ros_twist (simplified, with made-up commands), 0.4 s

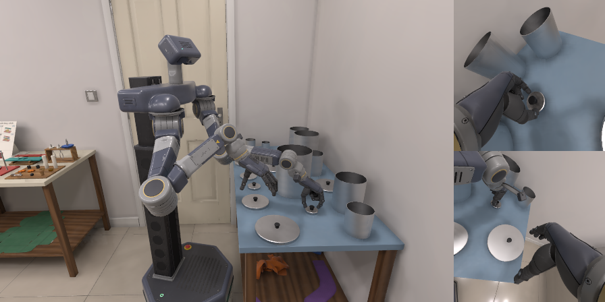R 421 -221 950, 0 0 -100, 100 0 0, 96, tips 15 -12 123, 21 106 124, 4 106 125, -13 107 122, -28 104 102. L 642 -38 792, 0 0 -100, -100 -8 0, 25, tips 15 -19 124, 15 -74 125, 6 -44 75, -10 -40 66, -21 -39 59. Base. Camera 501 -1018 1378, -22 92 -33, 97 23 -3

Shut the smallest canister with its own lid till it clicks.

right_twist: {linear: {x: 0.000, y: 0.000, z: 0.000}, angular: {x: 0.00, y: 0.00, z: 0.00}}
right_gripper: {position: 0.096}
right_thumb: {thumb_x: 0.000, thumb_y: 0.000, thumb_z: 0.000}
right_index: {index_x: 0.000, index_y: 0.000, index_z: 0.000}
right_middle: {middle_x: 0.000, middle_y: 0.000, middle_z: 0.000}
right_ring: {ring_x: 0.000, ring_y: 0.000, ring_z: 0.000}
right_little: {little_x: 0.000, little_y: 0.000, little_z: 0.000}
left_twist: {linear: {x: 0.000, y: 0.000, z: -0.007}, angular: {x: 0.00, y: 0.00, z: 0.00}}
left_gripper: {position: 0.024}
left_thumb: {thumb_x: 0.000, thumb_y: 0.000, thumb_z: 0.000}
left_index: {index_x: 0.000, index_y: 0.000, index_z: 0.000}
left_middle: {middle_x: 0.000, middle_y: 0.000, middle_z: 0.000}
left_ring: {ring_x: 0.000, ring_y: 0.000, ring_z: 0.000}
left_little: {little_x: 0.000, little_y: 0.000, little_z: 0.000}
cmd_vel: {linear: {x: 0.000, y: 0.000}, angular: {z: 0.000}}
